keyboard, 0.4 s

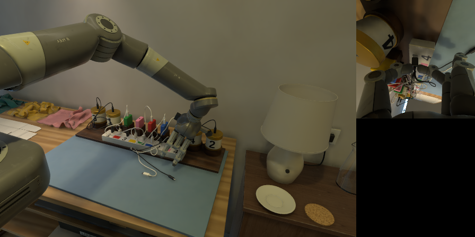R 16 534 828, -33 89 32, -33 21 -92, 9, tips 0 -19 159, 30 103 173, 0 14 161, -30 94 176. Base. Camera 627, 2 45 89, 100 -4 0

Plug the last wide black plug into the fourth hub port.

> d3 f3 s1 k4 e3 l12 x9 thumb 0 2 -1 middle 0 -2 -2
